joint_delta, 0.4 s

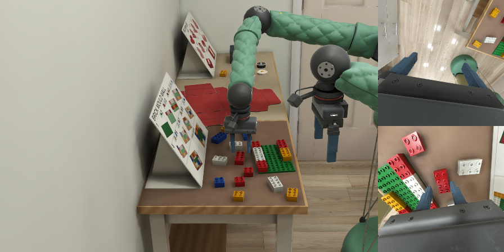R joints 104 15 -109 98 -78 73 1, 720 126 47, -1 0 -100, 98 -20 0, 43. L joints 119 86 -91 111 -78 115 -153, 562 612 311, 0 0 -100, 0 -100 0, 110. Torso joints 486. Camera 870 1673 894, 2 -90 -43, -100 1 -6

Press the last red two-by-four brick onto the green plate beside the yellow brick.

R485494490493481487504500
